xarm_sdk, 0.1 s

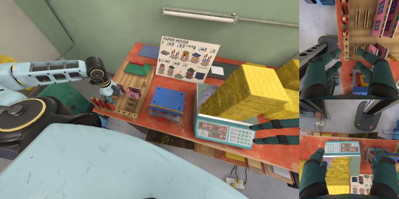R 301 -281 1196, 0 0 -100, -21 98 0, 112, tips 19 -66 131, 19 66 131, -19 66 131, -19 -66 131. L 292 340 987, 0 -1 -100, 99 15 0, 36, tips 19 26 131, 19 -26 131, -19 -26 131, -19 25 131. Base. Head 25 60. Camera 112 29 1481, 45 21 -87, 43 -91 0
right.set_servo_cartesian([301.4, -280.9, 1195.8, 179.9, -0.1, -167.6])
right.set_gripper_position(850)
right.move_thumb(18.6, -65.9, 131.1)
right.move_index(18.6, 65.8, 131.2)
right.move_middle(-18.6, 65.7, 131.2)
right.move_ring(-18.6, -65.7, 131.2)
left.set_servo_cartesian([291.9, 339.8, 987.4, 180.0, 0.6, 98.7])
left.set_gripper_position(275)
left.move_thumb(18.5, 26.0, 131.0)
left.move_index(18.6, -26.3, 130.7)
left.move_middle(-18.6, -26.0, 131.0)
left.move_ring(-18.6, 25.4, 131.2)
base.move(0.0, 0.0, 0.0)
head.move(25.2, 60.0)

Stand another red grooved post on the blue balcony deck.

right.set_servo_cartesian([301.7, -281.2, 1195.7, 180.0, -0.1, -167.6])
right.move_thumb(18.6, -65.8, 131.2)
right.move_index(18.6, 65.7, 131.2)
left.set_servo_cartesian([273.2, 369.7, 963.1, 180.1, 0.1, 98.7])
left.set_gripper_position(279)
left.move_thumb(18.5, 26.8, 130.5)
left.move_index(18.6, -26.6, 130.8)
left.move_middle(-18.6, -26.5, 131.1)
left.move_ring(-18.6, 26.3, 130.8)
base.move(-0.2, -0.1, 0.0)
